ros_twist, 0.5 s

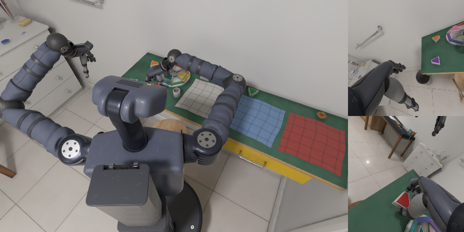R 539 -1 892, 1 9 -100, 17 98 9, 28, tips 15 17 124, 15 75 125, 6 45 63, -10 43 56, -22 42 51. L 501 287 1063, 0 0 -100, -100 0 0, 96, tips 15 12 123, 21 -106 124, 4 -106 125, -13 -107 122, -28 -104 102. Base. Camera -246 -140 1643, 60 3 -80, -1 -100 -5

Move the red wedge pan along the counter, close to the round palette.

right_twist: {linear: {x: 0.000, y: 0.002, z: -0.064}, angular: {x: 0.01, y: 0.00, z: 0.00}}
right_gripper: {position: 0.013}
right_thumb: {thumb_x: 0.000, thumb_y: 0.000, thumb_z: 0.000}
right_index: {index_x: 0.000, index_y: 0.000, index_z: 0.000}
right_middle: {middle_x: 0.000, middle_y: 0.000, middle_z: 0.000}
right_ring: {ring_x: 0.000, ring_y: 0.000, ring_z: 0.000}
right_little: {little_x: 0.000, little_y: 0.000, little_z: 0.000}
left_twist: {linear: {x: 0.000, y: 0.000, z: 0.000}, angular: {x: 0.00, y: 0.00, z: 0.00}}
left_gripper: {position: 0.096}
left_thumb: {thumb_x: 0.000, thumb_y: 0.000, thumb_z: 0.000}
left_index: {index_x: 0.000, index_y: 0.000, index_z: 0.000}
left_middle: {middle_x: 0.000, middle_y: 0.000, middle_z: 0.000}
left_ring: {ring_x: 0.000, ring_y: 0.000, ring_z: 0.000}
left_little: {little_x: 0.000, little_y: 0.000, little_z: 0.000}
cmd_vel: {linear: {x: 0.000, y: 0.000}, angular: {z: 0.000}}
